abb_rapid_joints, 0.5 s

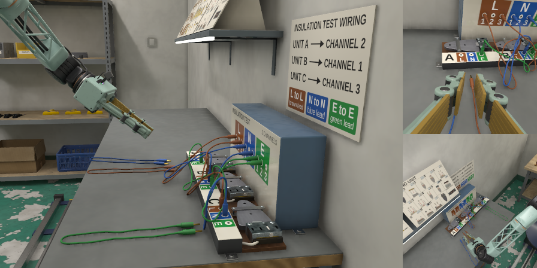R joints -73 69 59 -60 67 -60, 593 908 130, 77 -20 -60, -25 -97 1, 21. Torso joints 157. Base. Camera 618 -262 404, 14 96 -24, 99 -14 1
MoveAbsJ [-72.8,68.5,58.8,-60.3,67.0,-60.2], vmax, fine, tool0;
g_MoveTo 20.6;
Set_torso [157.4];
Set_base [0.0,0.0,0.0];

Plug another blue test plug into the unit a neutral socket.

MoveAbsJ [-73.3,76.8,47.7,-58.2,70.2,-61.4], vmax, fine, tool0;
Set_base [-0.1,0.0,0.0];
